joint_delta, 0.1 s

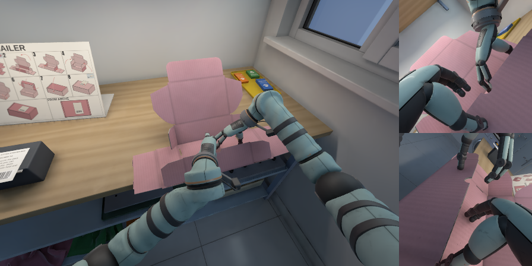R joints 57 37 -19 74 117 -110 -28, 574 -180 814, 1 3 -100, -2 100 2, 79, tips 13 -6 104, 18 86 105, 3 86 105. L joints 45 -2 -44 105 2 -96 74, 518 -94 865, 49 -10 -87, -85 15 -50, 48, tips 13 -5 105, 18 -66 105, 3 -66 106. Torso joints 169. Base. Head -7 33. Camera 194 -13 1285, 69 -10 -72, -12 -99 3

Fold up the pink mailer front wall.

R500494492491488499498499t501504500m501504500 L502502494506501495504483t497494499i500500500m500500500 T499 B500500500
